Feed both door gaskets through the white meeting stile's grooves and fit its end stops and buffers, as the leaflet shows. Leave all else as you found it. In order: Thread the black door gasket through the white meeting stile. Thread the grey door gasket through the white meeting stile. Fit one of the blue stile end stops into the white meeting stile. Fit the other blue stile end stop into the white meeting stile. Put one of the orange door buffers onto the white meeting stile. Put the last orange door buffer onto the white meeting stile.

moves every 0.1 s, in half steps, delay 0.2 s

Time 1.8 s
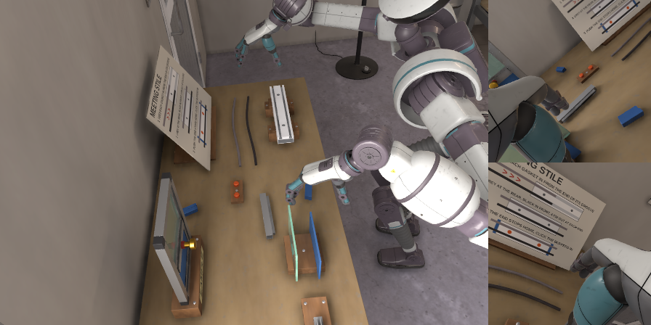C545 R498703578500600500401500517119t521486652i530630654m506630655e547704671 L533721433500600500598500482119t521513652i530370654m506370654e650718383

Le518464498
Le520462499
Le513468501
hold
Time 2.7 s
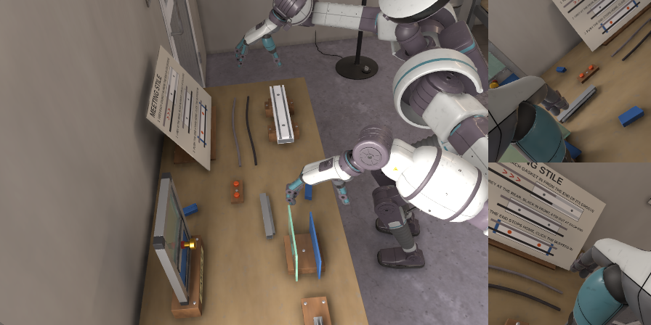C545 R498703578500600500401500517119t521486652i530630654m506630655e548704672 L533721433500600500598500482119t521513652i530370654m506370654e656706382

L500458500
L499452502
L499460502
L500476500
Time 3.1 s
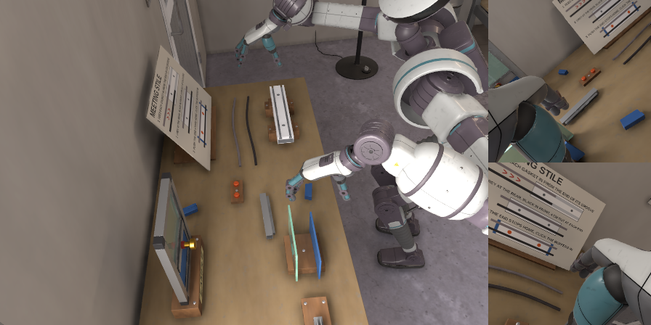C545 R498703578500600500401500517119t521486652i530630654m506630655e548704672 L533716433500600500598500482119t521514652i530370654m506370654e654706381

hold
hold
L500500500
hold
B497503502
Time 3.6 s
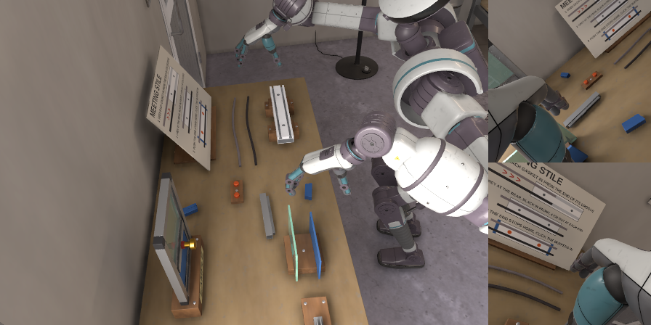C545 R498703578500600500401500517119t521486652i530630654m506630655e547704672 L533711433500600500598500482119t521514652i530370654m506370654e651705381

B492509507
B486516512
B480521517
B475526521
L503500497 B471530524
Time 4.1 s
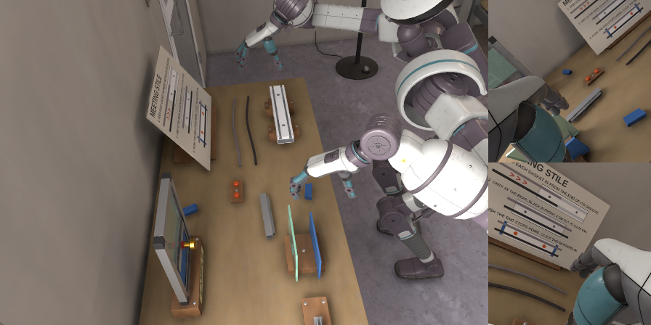C545 R499704572501600500401501515119t521486652i530630654m506630655e548704666 L537711427501600500599499484119t521513652i530370654m506370654e656705377

B468533526
B467535527
B467535527
B468534527
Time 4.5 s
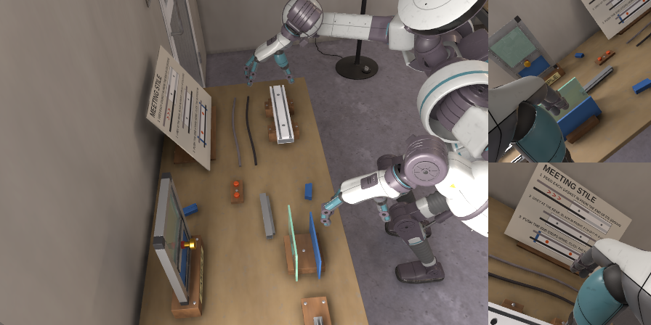C545 R508703546501600500400501508119t521486652i530630654m506630655e549704644 L556711405500600500600500491119t521513652i530370654m506370654e678705363

B469532526
B472529523
B476525520
B481520516
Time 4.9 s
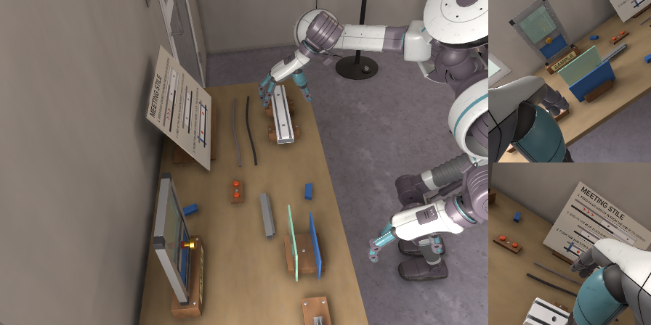C545 R520703517500600500400500500119t521486652i530630654m506630655e553704618 L579711380500600500600500499119t521514652i530370654m506370654e704705349

B487514512
B493508506
hold
hold
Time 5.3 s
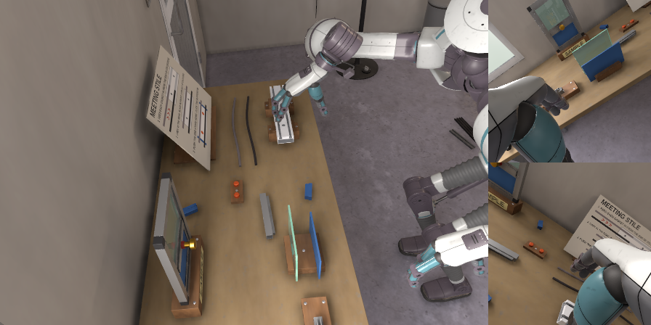C545 R529703500500600501400500495119t521486652i530630654m506630655e557704602 L595711366500600501600500504119t521514652i530370654m506370654e720705341

hold
hold
hold
hold
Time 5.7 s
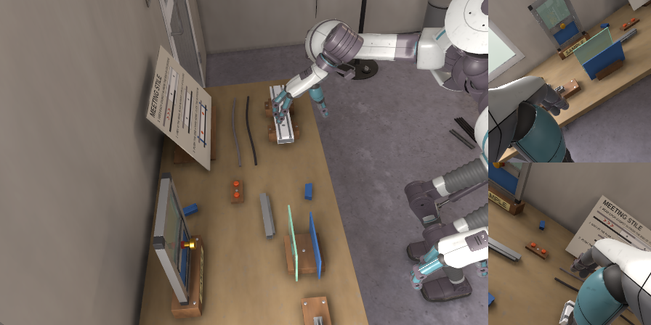C545 R529704500500600500400500495119t521486652i530630654m506630655e557704602 L595711366500600500600500504119t521514652i530370654m506370654e721705340

Li499500500m500506500
Li496500500m500535495
Li494500499m501565470
Li493500499m502561449
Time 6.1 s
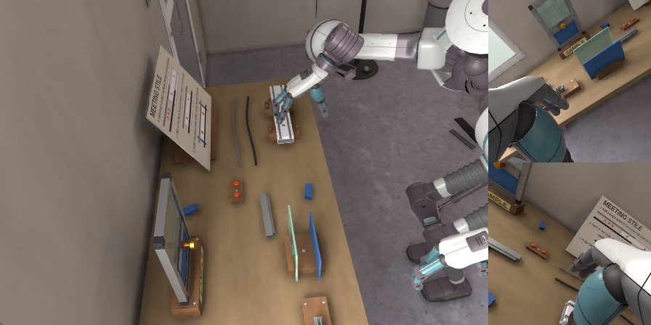C545 R529703499500600500400500495119t521486652i530630654m506630655e557704602 L595711365500600500600500504119t521514652i530370654m506371654e721705340

Lm503535448
Lm502511469
hold
hold
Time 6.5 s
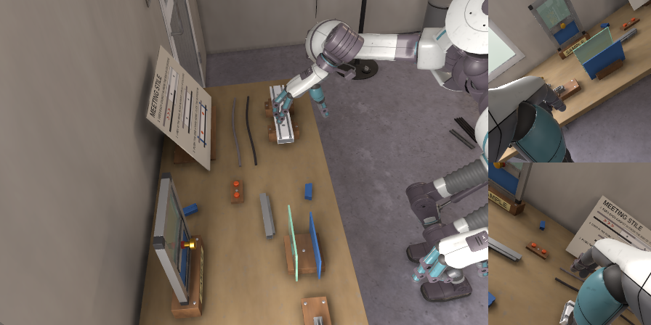C545 R529703499500600500400500495119t521486652i530630654m506630655e557704602 L595711365500600500600500504087t521514652i522371653m508443605e721705340

hold
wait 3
Ri499500500m500494500
Ri496500500m500465495
Ri494500499m501435470
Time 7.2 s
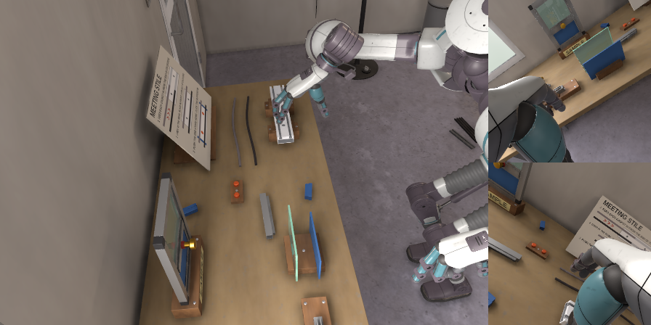C545 R529703499500600500400500495119t521486652i530630654m506630655e557704602 L595711365500600500600500504085t521514652i521370653m509445593e721705340

Ri493500499m502438449
Rm503465448
Rm502489469
hold
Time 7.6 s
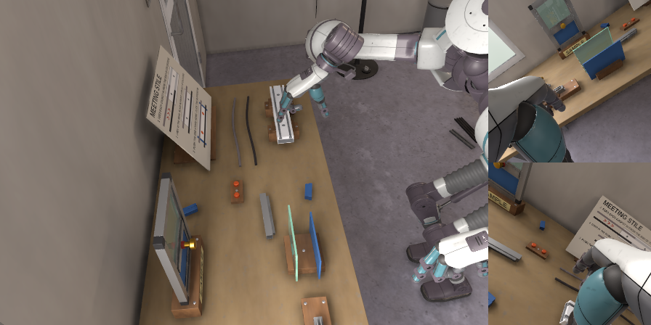C545 R529703499500600500400500495088t521486652i523629653m507559614e557704602 L595711365500600500600500504085t521514652i521370653m509445593e721705340

hold
Rm500500499
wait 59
L499500502
L497502503502500501500
L497502503
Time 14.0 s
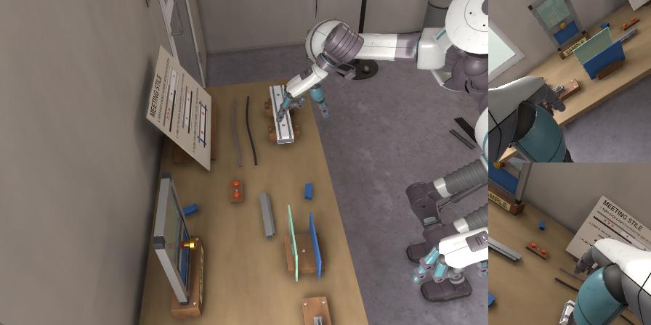C545 R529703499500600500400500495085t521486652i521629653m509555593e557704602 L595711365500600500600500504085t521514652i521370653m509445593e721705340

L497502503502498501500e496512499
L496502505504498501500e492512499
L495502507e490510498
L495502509504500500500e491510496
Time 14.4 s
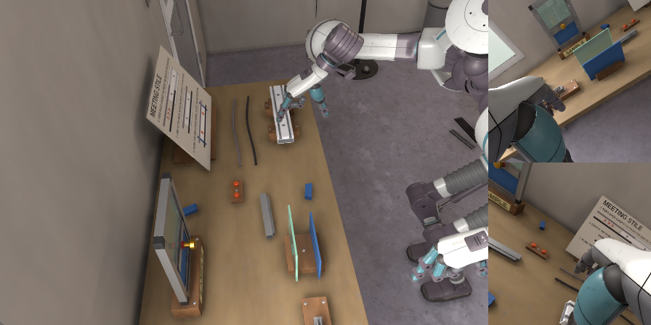C545 R529703499500600500400500495085t521486652i521629653m509555593e557704602 L594712366500600501600500504085t521514652i521370653m509445593e721706340

L495502509506500500500e490508498
L492504510506498500500e493512497
L492504510504498501500e488514498
L491504512504498501500e486516497
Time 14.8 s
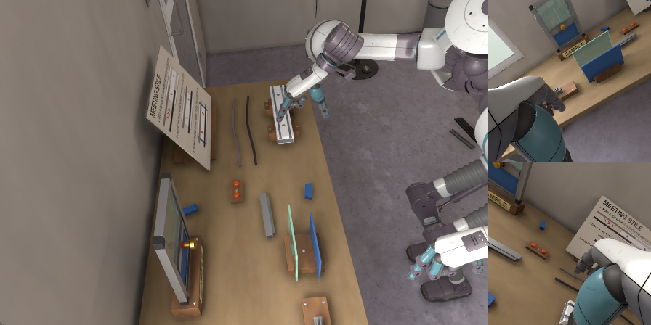C545 R529703499500600500400500495085t521486652i521629653m509555593e557704601 L593712368500600505600500505085t521514652i521370653m509445593e719708340

L491502513506498500500e489514496
L491502513508500501500e488512498
L490502515508500501500e486518497
L490502515508498501500e480520497
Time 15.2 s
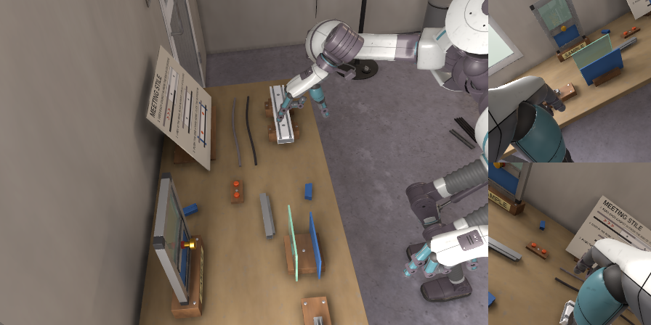C545 R529703499500600500400500495085t521486652i521629653m509555593e557704601 L592713370499600508600501507085t521514652i521370653m509445593e716711339

L487502517506498500500e481518495
L487502517506498500500e482518495
L487502518508498501500e480516497
L486502520508498501500e480514497
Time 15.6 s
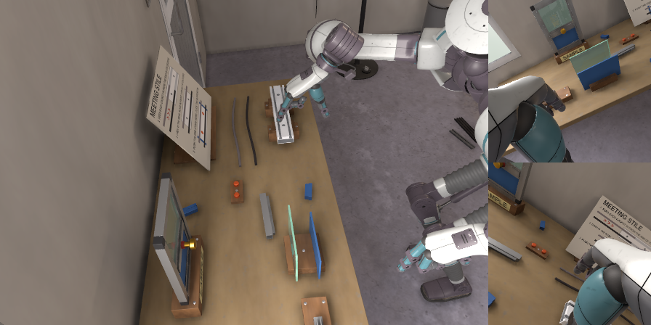C545 R529703499500600500400500495085t521486652i521629653m509555593e557704601 L589713374498599514600501507085t521514652i521370653m509445593e712715338

L485500522508498501500e478516496
L485498522508498501500e476518495
L485500522508500501500e474518496
L484498524508500501500e474516496
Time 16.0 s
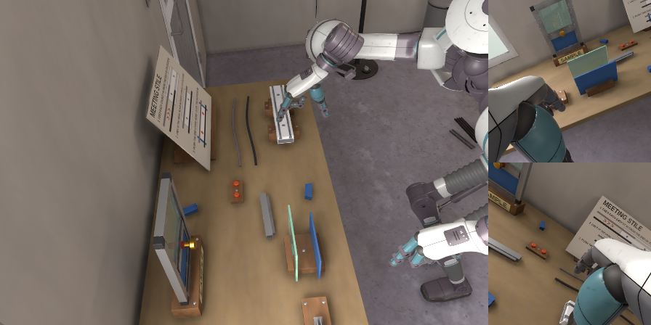C545 R529703499500600500400500495085t521486652i521629653m509555593e557704602 L586713378497598520600501509085t521514652i521370653m509445593e708718337

L484496524508498501500e469514497
L484496526508498501500e472514496
L484496526509498499500e470512495
L483494528509498499500e470512495
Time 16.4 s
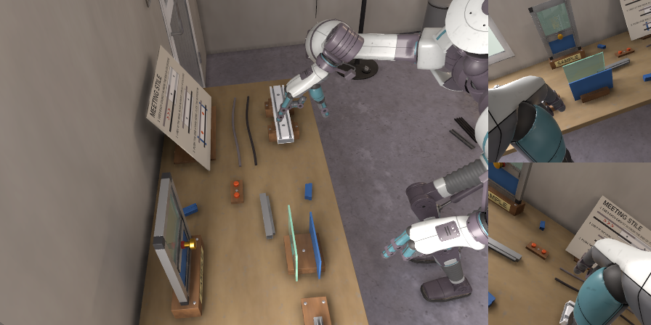C545 R529703499500600500400500495085t521486652i521629653m509555593e557704601 L583713384497597525600501510085t521514652i521370653m509445593e702721336

L483494528508498501500e469512497
L485494528508498501500e467510498
L485492528509500499500e467508496
L485490528507500498500e465506495
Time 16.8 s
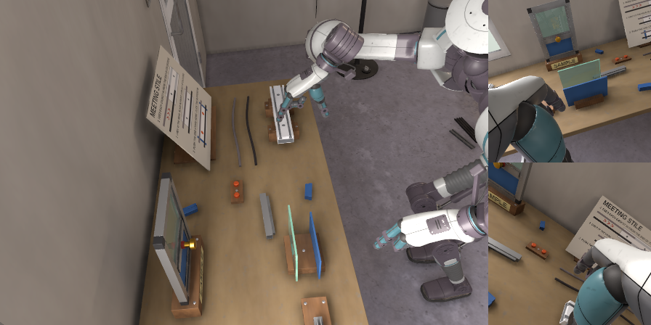C545 R529703499500600500400500495085t521486652i521629653m509555593e557704602 L579712390496595531599500511085t521514652i521370653m509445593e695723335

L485490528506498500500e465504497
L485490528506498500500e467504496
L485488528507498498500e468502494
L485488528507498498500e465500495
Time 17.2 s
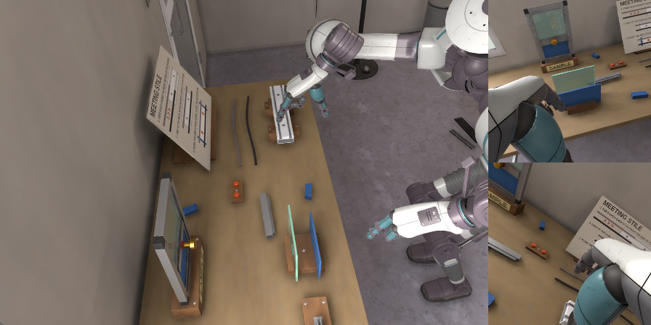C545 R529703499500600500400500495085t521486652i521629653m509555593e557704602 L576710396497593536599499512085t521514652i521370653m509445593e688724334

L487488529507498498500e465498497
L487488527507496498500e467498498
L487486527e469494497
L490486526504498500500e471492497
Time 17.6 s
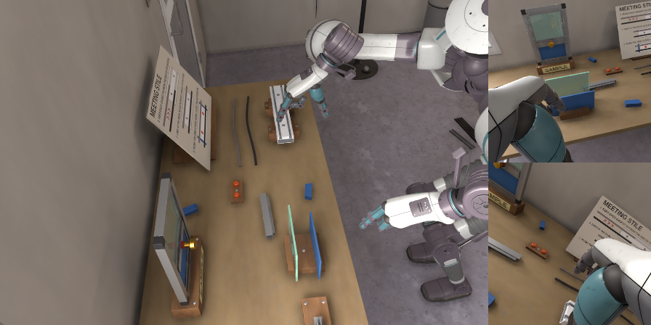C545 R529703499500600500400500495085t521486652i521629653m509555593e557704601 L573707402497592540599497514085t521514652i521370653m509445593e680724333

L490484526505496498500e467492496
L491486524505496498500e467492498
L491484524503496499500e469488497
L491484524503496499500e474484496
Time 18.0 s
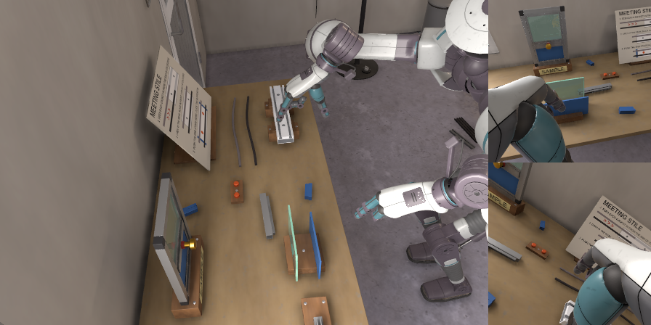C545 R529703499500600500400500495085t521486652i521629653m509555593e557704601 L571704408497590543599495516085t521514652i521370653m509445593e673722332

L493484523504496500500e475486499
L494486521503494497500e473486498
L495486519503494497500e473484498
L493484519503494499500e477482498
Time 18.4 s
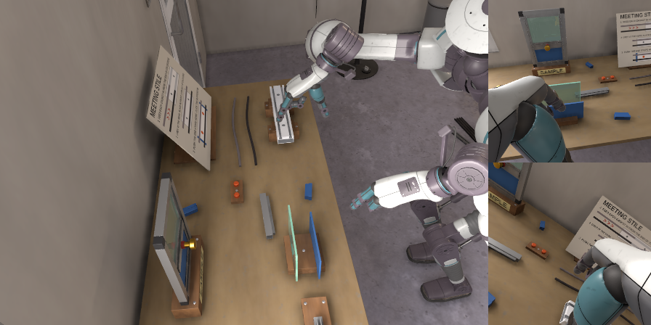C545 R529703499500600500400500495085t521486652i521629653m509555593e557704601 L569701413497589545598494519085t521514652i521370653m509445593e668718332

L495486519503494499500e479482498
L496484516503494499500e478480500
L497486514503494499500e481484499
L495488513501492498500e479484498
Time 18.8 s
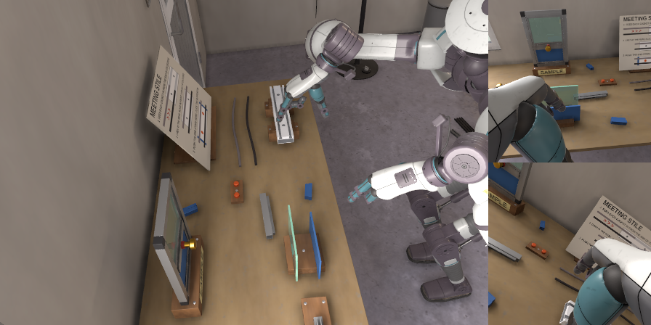C545 R529703499500600500400500495085t521486652i521629653m509555593e557704602 L567698417496589546597491524085t521514652i521370653m509445593e662714331

L495488513501492498500e481480499
L498490512e485484501
L498494510500496500500e485494501
L494496510498496499500e478496500
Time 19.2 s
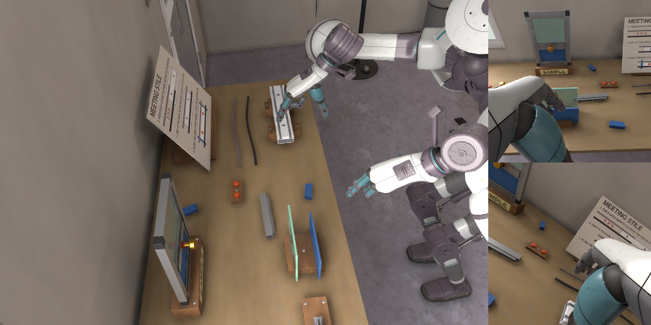C545 R529703499500600500400500495085t521486652i521629653m509555593e557704601 L566695420495588547595490529085t521514652i521370653m509445593e658710331

L492498510e474494505
L491502512496500499500e473500504
L491504513496502499500
L490504515494504498500
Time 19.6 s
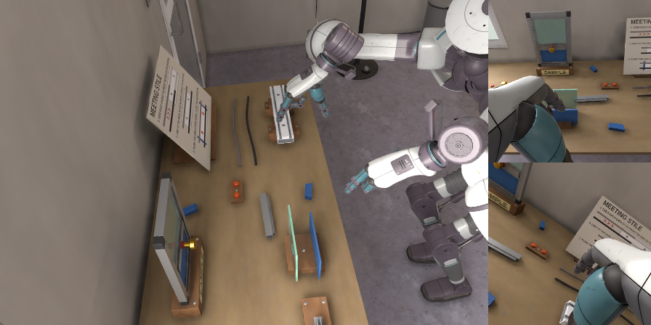C545 R529703499500600500400500495085t521486652i521629653m509555593e557704601 L565694422495589546594490531085t521514652i521370653m509445593e654708331

L490506515494506500500
L489506517492506499500e463500507
L489506517492506499500e466500506
L490504520491508501500e462498511
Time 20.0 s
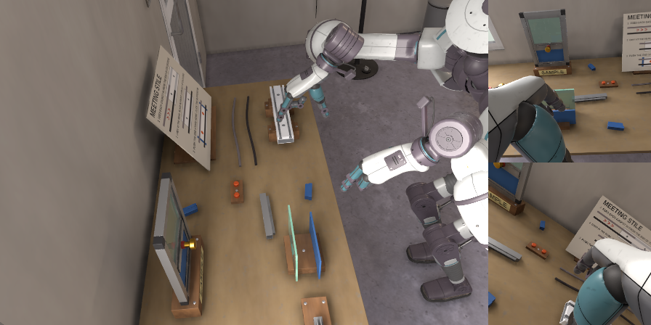C545 R529703499500600500400500495085t521486652i521629653m509555593e557704602 L563695425497590542595490529085t521514652i521370653m509445593e647709333

L490504520491508501500e464496510
L490502520491508501500e461494513
L490502520491506501500e463492512
L490500520489506500500e462490511
